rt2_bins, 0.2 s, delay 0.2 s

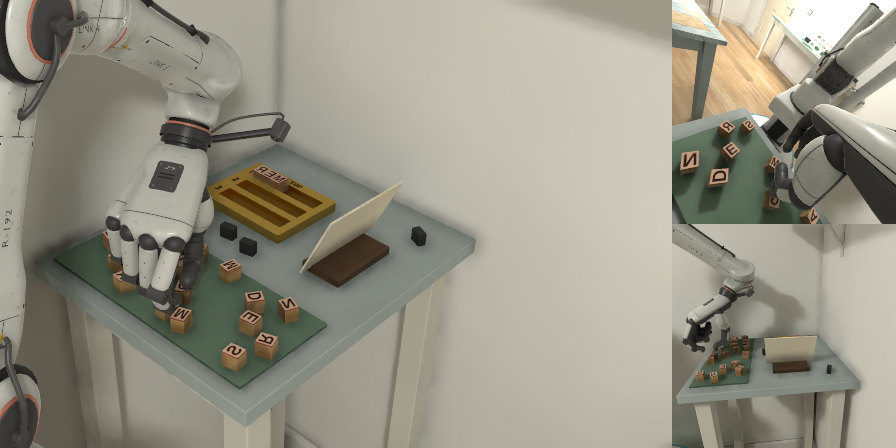R 418 38 53, -6 -2 -100, -97 -25 6, 10, tips 25 44 155, 25 89 156, 9 62 105, -14 57 94, -30 55 84. Camera -270 -539 769, 74 38 -55, 49 -87 6

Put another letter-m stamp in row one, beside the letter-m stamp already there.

0 128 128 127 128 128 126 236 128 128 128 128 128 128 128 128 128 128 128 128 128 128 128
